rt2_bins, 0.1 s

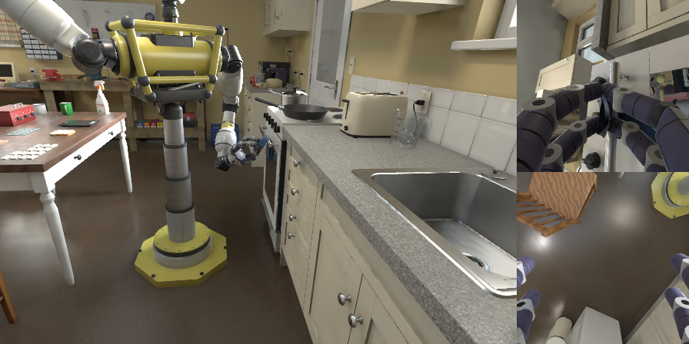R 385 -813 1337, 0 0 -100, 0 100 0, 202, tips 29 -117 235, 29 116 235, -29 116 235, -29 -116 235. L 171 446 739, 78 25 58, 39 53 -75, 0, tips 29 7 235, 29 -11 236, -29 -10 236, -29 15 236. Camera 1513 -586 1246, -73 57 -38, 61 79 3

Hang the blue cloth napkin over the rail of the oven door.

0 128 128 128 128 128 128 0 128 128 128 128 128 128 128 128 128 128 128 128 128 130 124 139 131 135 255 128 128 128 128 128 128 128 128 128 128 128 128
